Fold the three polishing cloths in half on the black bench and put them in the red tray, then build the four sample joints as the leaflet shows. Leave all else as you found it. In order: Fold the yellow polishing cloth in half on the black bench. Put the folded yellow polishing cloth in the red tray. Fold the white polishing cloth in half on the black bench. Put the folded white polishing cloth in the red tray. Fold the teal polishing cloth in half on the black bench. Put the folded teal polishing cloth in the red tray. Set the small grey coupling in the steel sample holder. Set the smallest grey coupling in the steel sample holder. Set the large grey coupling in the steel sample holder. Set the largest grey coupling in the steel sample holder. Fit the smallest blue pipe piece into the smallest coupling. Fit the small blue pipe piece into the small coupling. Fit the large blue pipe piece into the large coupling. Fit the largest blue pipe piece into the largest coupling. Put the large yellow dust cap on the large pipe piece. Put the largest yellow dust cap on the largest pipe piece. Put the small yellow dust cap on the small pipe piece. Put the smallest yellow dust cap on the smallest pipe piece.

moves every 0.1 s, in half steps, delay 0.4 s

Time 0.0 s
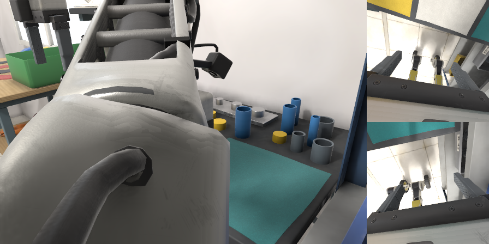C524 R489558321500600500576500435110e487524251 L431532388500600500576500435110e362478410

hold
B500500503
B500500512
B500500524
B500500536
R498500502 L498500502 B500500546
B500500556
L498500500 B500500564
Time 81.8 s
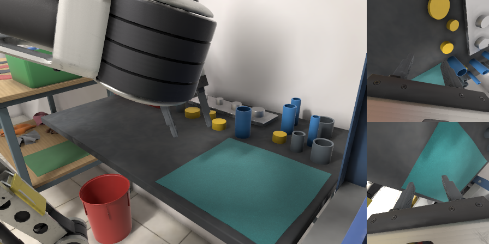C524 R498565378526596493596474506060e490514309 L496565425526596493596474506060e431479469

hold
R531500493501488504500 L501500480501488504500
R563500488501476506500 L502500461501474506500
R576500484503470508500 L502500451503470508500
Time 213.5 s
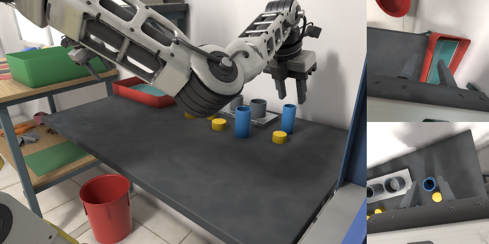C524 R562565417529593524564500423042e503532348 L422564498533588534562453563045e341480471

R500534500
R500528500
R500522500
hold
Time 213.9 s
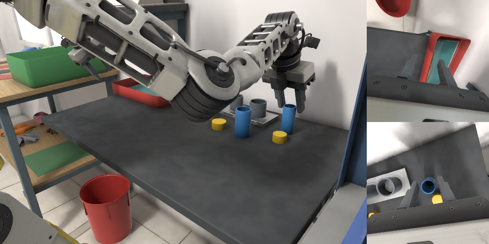C524 R563572417529593524564500423042e502534348 L422564498533588534562453563045e341480471

hold
hold
R500500500500500500481
hold
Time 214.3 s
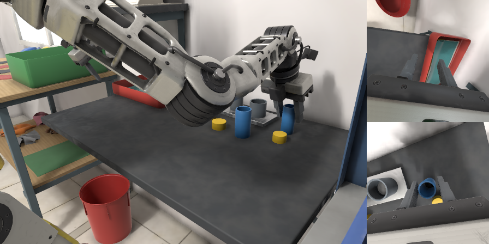C524 R563578417529593524564500423042e501536349 L422564498533588534562453563045e341480471

hold
hold
hold
R500500500500500500490
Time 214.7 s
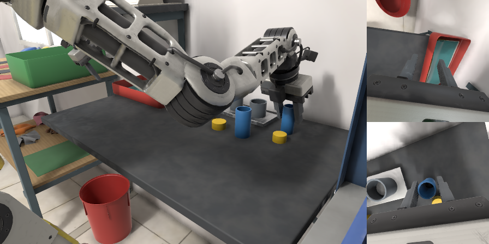C524 R563578417529593524564500423031e501536349 L422564498533588534562453563045e341480471

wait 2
R500478500
R500456500
R500446500
R500446500
R500446502
R498450502
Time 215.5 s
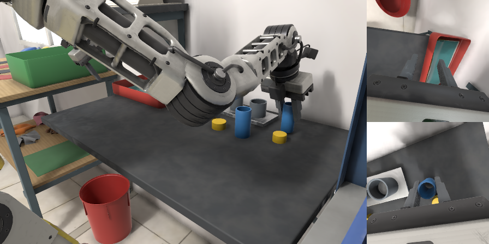C524 R563575417529593524564500423031e501535348 L422564498533588534562453563045e341480471

R493462509
R485476523500498500500
R469490545500496500500
R453496564500494500500
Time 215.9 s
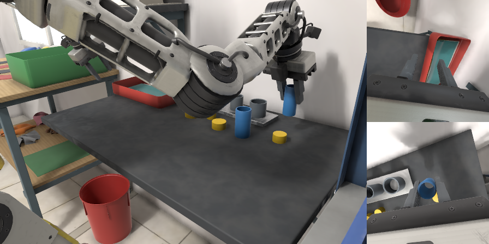C524 R562564417529593524564500423031e503532348 L422564498533588534562453563045e341480471

R447500573500494500500
R447500575500494500500
R445500575500494500500
R445500575500494500500
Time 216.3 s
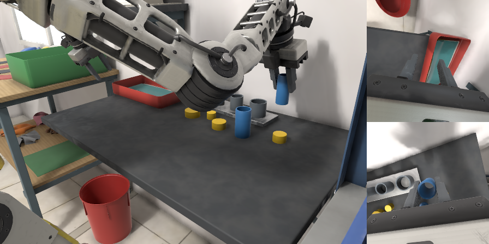C524 R557560424529593525565500424031e504531352 L422564498533588534562453563045e341480471

R447500573502494500500
R448502571502494500500
R462508553500494500500
R477514532
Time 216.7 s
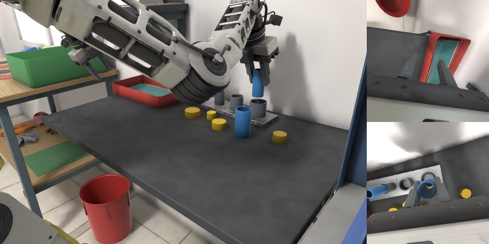C524 R546559440528593525569500427031e501533363 L422564498533588534562453563045e342480471

R490514514
R496514503
hold
hold
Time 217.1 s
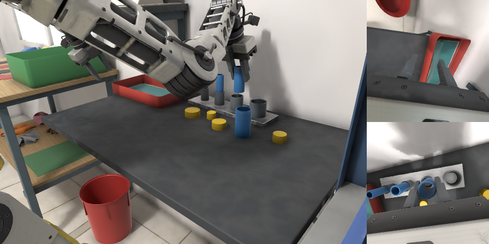C524 R536561453527593527572499430031e497533374 L422564498533588534562453563045e342480471

hold
R502506500
R502512502
R500516502
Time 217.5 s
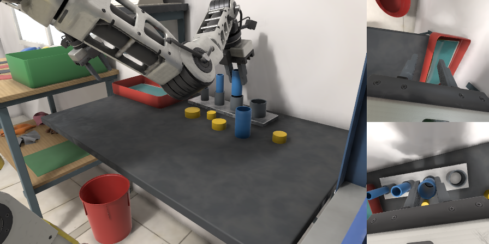C524 R535563454526593527572500430031e496534375 L422564498533588534562453563045e341480471

R498514500
R500514500
R500514500
R500516500
R500516500
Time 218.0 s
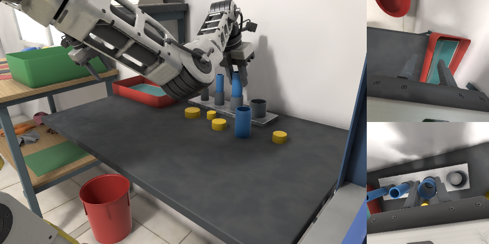C524 R536565454526593527572500430031e496534375 L422564498533588534562453563045e341480471

R498516498
R497516496498500502500
R497520496
R495526495
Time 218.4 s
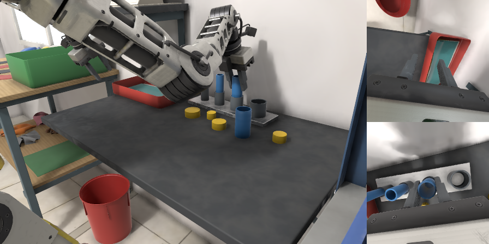C524 R536568454526593527572500430031e495535374 L422564498533588534562453563045e341480471

R495528495496500503500
hold
hold
R497522496
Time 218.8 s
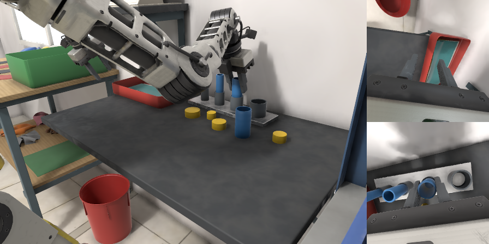C524 R536569454526593527572500430031e495536374 L421564498533588534562453563045e341480471

R498514498496500503500
R498508498498500500500
R500502500500500500512
hold
hold
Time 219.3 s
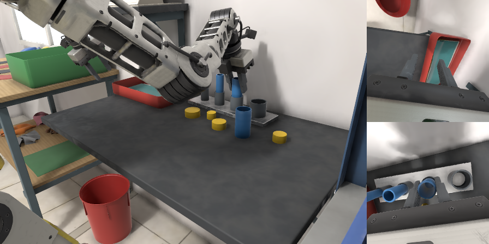C524 R536569454526593527572500430031e495536374 L421564498533588534562453563045e342480471

hold
R500498500
hold
hold
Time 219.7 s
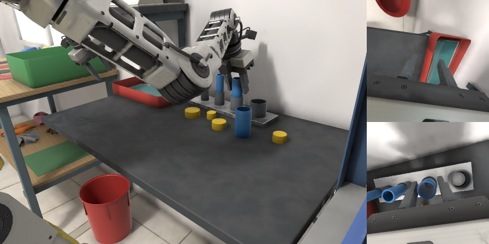C524 R536570454526593527572500430043e495536374 L422564498533588534562453563045e341480471

R500476500
R500452500
R500442500
R499448496
R499468480
R498490460498500500503
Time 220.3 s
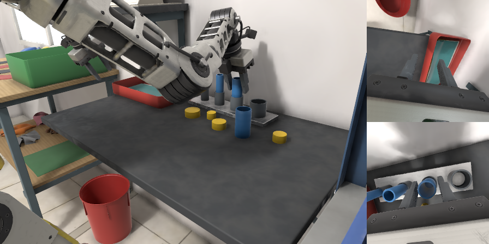C524 R535568454526593527572500430043e495535374 L422564498533588534562453563045e341480471

R496500436
R493500420500500500503
R492502412
R494502410500500500503
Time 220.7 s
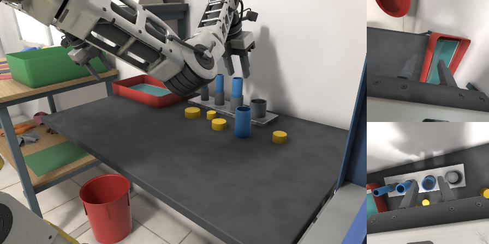C524 R535557452526593527572500430043e497533374 L422564499533588534562453563045e341480471

R494502410
R493504414
R495516428
R496528448
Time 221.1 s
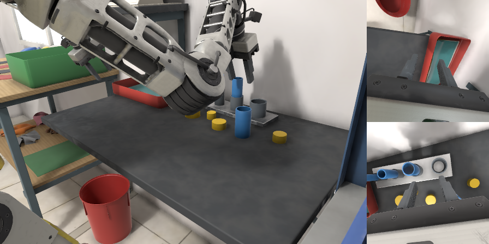C524 R534557436527593527572500430049e499537359 L422564498533588534562453563045e341480471

R498536472
R500534490
R500522500
hold
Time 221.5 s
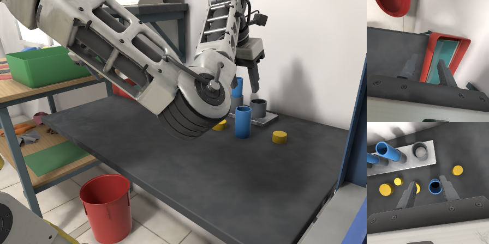C524 R533558419527592527572500430052e498538341 L422564498533588534562453563045e341480471

hold
R500500500
R500504500
R500516500
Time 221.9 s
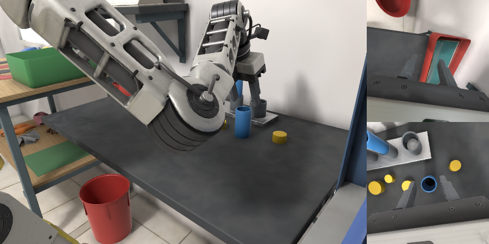C524 R533565415526593527572500430052e495540337 L422564498533588534562453563045e341480471

R500528500
R500536500
R500536500
R500536498
R500534500
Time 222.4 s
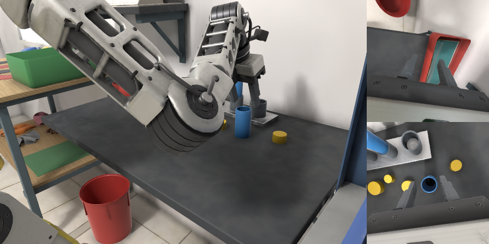C524 R533566415526593527572500430052e495540337 L422564498533588534562453563045e341480471

R500528500
R500520500
R500512500
hold
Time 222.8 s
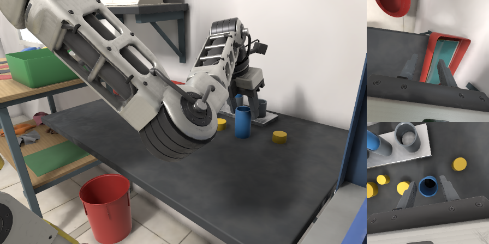C524 R533574415526593527572500430052e493542335 L422564498533588534562453563045e341480471

hold
R500498500500500500479
hold
hold
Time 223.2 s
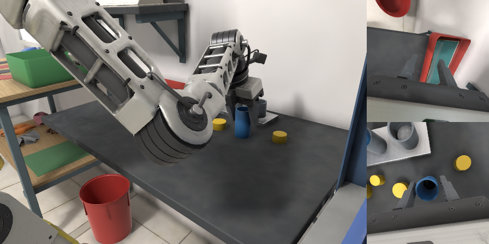C524 R533579415526593527572500430052e491544335 L422564498533588534562453563045e341480471

hold
hold
hold
R500478500
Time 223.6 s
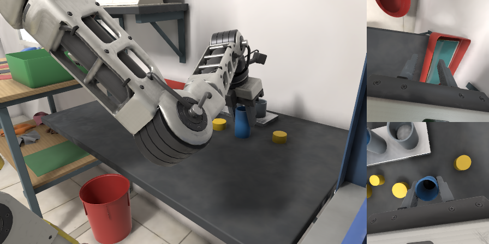C524 R533579415526593527572500430039e491544335 L422564498533588534562453563045e341480471

R500456500
R500446500
R500448500
R500448500
R502450502
R506462511
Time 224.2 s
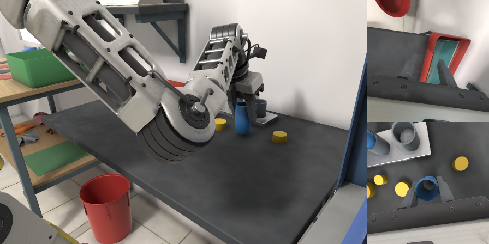C524 R533573415527593527572500430039e493542336 L422564498533588534562453563045e341480471

R514476522
R526490538
R534496551
R538500561
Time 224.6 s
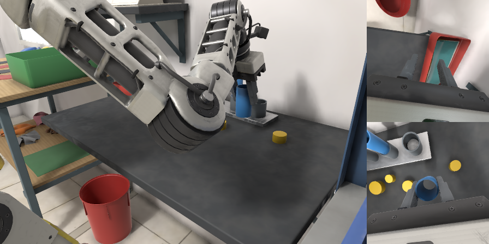C524 R533563415527593527572500430039e496539337 L422564498533588534562453563045e341480471

R538500561
R538500561
R536500559
R530506546
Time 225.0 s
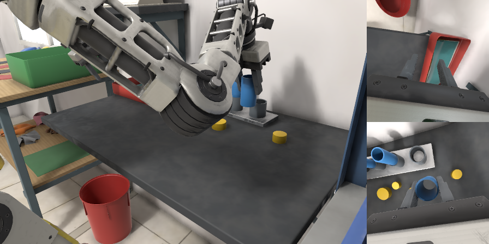C524 R538560423526593526572500430039e499537346 L422564498533588534562453563045e341480471

R519514529
R508516513
R503514504
R500508500
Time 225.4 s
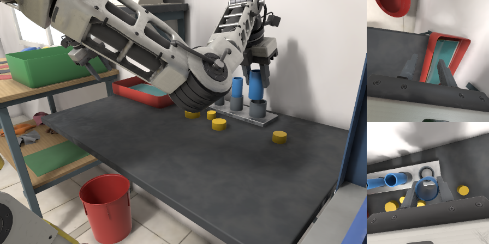C524 R546560436526593526572500430039e501533361 L422564498533588534562453563045e342480471

R500504500
hold
hold
R500506500
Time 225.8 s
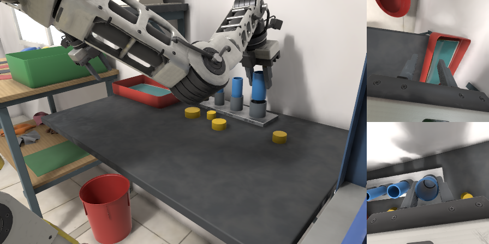C524 R548562440526593527572500430039e501533364 L422564498533588534562453563045e342480471

R500512500
R500516500
R500514500
R500514500
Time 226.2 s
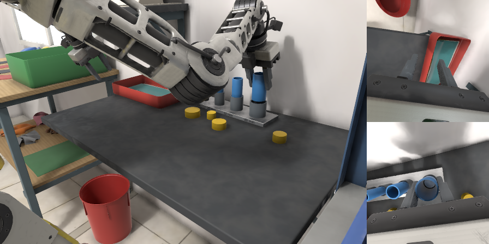C524 R548563440526593527572500430039e501533364 L422564498533588534562453563045e341480471

R500514500
R500514500
R500514500
R498516498
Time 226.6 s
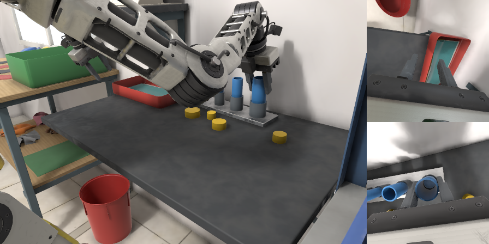C524 R548566440526593527572500430039e500534364 L422564498533588534562453563045e341480471

R497516496498500502500
R497520496
R497526496496500503500
R495526495
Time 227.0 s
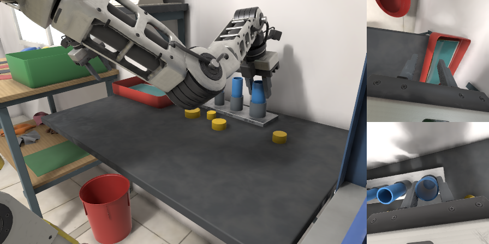C524 R548569440526593527572500430039e499535364 L422564498533588534562453563045e341480471

hold
hold
hold
R497520496
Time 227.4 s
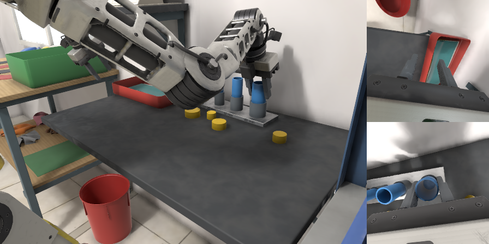C524 R548569440526593527572500430039e499535364 L421564498533588534561453563045e341480471

R498514498498500502500
R498508498
R500502500498500500512
R500500500
R500500500500500500500
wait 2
